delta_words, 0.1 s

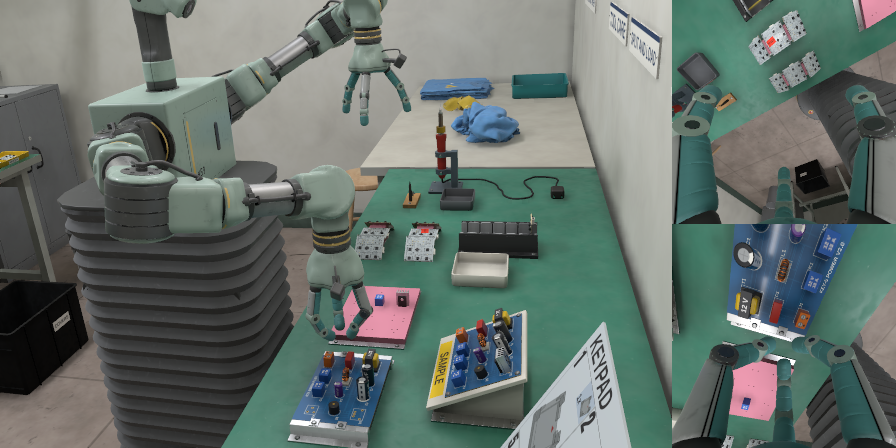R -40 570 967, 0 100 0, -89 0 45, 22, tips 0 -19 147, 16 10 147, -17 10 147. L 56 326 1494, 0 100 0, -26 0 -97, 142, tips 0 82 147, 71 -41 147, -71 -41 147. Base. Camera 637, -3 37 93, 100 8 0

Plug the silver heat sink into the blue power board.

R right 35 down 1 away 47 ccw 30 close 1t500500500i500500500m500500500 L right 0 tipaway 0 B500500500
